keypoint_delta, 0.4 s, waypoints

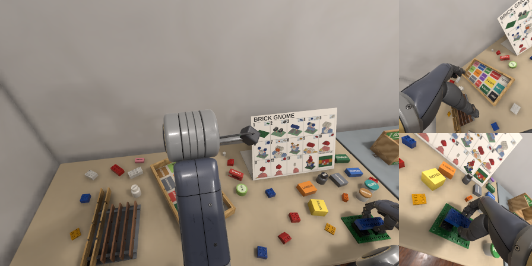R 631 709 327, -1 100 0, -10 0 99, 27, tips 16 25 124, 23 66 126, 6 67 125, -10 43 56, -22 42 51. L -15 380 311, 0 100 0, 15 0 -99, 96, tips 15 12 123, 21 -106 124, 4 -106 125, -13 -107 122, -28 -104 102. Base. Camera 761, 0 65 76, 100 0 0

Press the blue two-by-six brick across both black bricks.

R500503500498499514500499484t501517495i500491498m499493497r500500500l501499501 L500500500499500500499500500 B500500500
